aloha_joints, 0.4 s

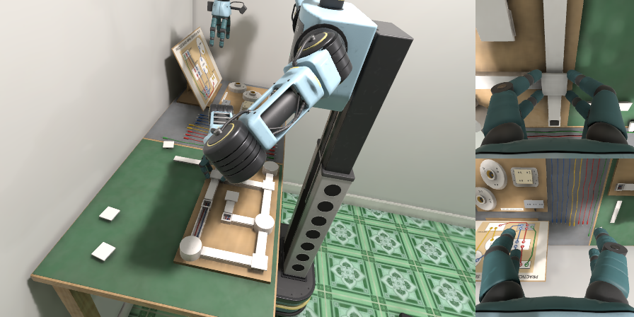R joints -17 128 26 121 -56 75 131, 390 -265 361, 0 0 -100, 0 100 0, 112, tips 19 -66 131, 19 66 131, -19 66 131, -19 -66 131. L joints 50 51 -94 124 -132 77 78, 296 152 42, 0 1 -100, 100 -2 0, 35, tips 19 25 131, 19 -26 131, -19 -26 131, -19 25 131. Torso joints 811. Base. Camera 183 839 658, 6 -79 -62, -98 -15 10
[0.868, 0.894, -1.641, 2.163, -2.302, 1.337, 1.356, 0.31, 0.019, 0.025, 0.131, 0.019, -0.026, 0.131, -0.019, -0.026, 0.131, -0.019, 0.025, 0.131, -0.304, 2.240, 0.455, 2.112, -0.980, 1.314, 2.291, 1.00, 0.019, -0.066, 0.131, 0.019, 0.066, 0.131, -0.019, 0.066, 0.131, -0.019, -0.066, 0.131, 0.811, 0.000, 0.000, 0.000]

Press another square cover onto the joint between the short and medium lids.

[0.865, 0.895, -1.641, 2.163, -2.305, 1.335, 1.356, 0.38, 0.019, 0.029, 0.131, 0.019, -0.031, 0.131, -0.019, -0.031, 0.131, -0.019, 0.030, 0.131, -0.304, 2.241, 0.455, 2.111, -0.980, 1.314, 2.290, 1.00, 0.019, -0.066, 0.131, 0.019, 0.066, 0.131, -0.019, 0.066, 0.131, -0.019, -0.066, 0.131, 0.811, 0.000, 0.000, 0.000]
